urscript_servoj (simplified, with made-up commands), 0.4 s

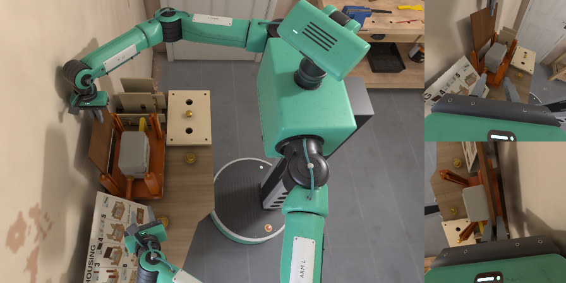R joints 87 15 -80 64 -90 89 -42, 727 -37 373, 0 18 -98, 100 0 0, 8. L joints 83 80 -94 110 -42 44 -68, 546 305 367, 27 -80 -53, -95 -32 0, 40. Torso joints 856. Base. Camera 371 506 1283, -6 -44 -90, -100 3 5
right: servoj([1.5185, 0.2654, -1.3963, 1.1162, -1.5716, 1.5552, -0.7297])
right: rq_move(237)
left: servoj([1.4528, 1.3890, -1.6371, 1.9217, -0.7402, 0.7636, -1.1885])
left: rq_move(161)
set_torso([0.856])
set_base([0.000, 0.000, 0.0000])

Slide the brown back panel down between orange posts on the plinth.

right: servoj([1.5044, 0.2671, -1.4042, 1.1181, -1.5834, 1.5383, -0.7235])
right: rq_move(255)
left: servoj([1.4524, 1.3882, -1.6371, 1.9203, -0.7391, 0.7642, -1.1897])
set_base([0.000, 0.000, 0.0004])
